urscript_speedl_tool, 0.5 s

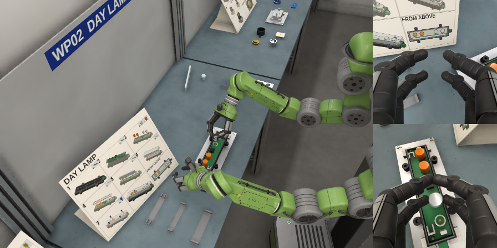R 67 1081 922, -46 69 -56, -77 0 64, 0, tips 18 -8 143, 18 5 142, -18 18 146, -18 -16 146. L -65 1055 707, -50 64 58, 76 -1 65, 21, tips 18 19 147, 18 -18 147, -18 -18 146, -18 18 147. Base. Camera 1172, -4 74 68, 100 5 0

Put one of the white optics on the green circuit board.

speedl(in_tool([-0.018, -0.004, 0.021, 0.01, 0.00, 0.00]), a=5) # right
rq_move(255) # right
set_thumb([0.000, 0.000, 0.000]) # right
set_index([0.000, 0.000, 0.000]) # right
set_middle([0.000, 0.000, 0.000]) # right
set_ring([0.000, 0.000, 0.000]) # right
speedl(in_tool([0.000, 0.000, 0.000, 0.00, 0.00, 0.00]), a=5) # left
rq_move(212) # left
set_thumb([0.000, 0.000, 0.000]) # left
set_index([0.000, 0.000, 0.000]) # left
set_middle([0.000, 0.000, 0.000]) # left
set_ring([0.000, 0.000, 0.000]) # left
set_base([0.000, 0.000, 0.000])
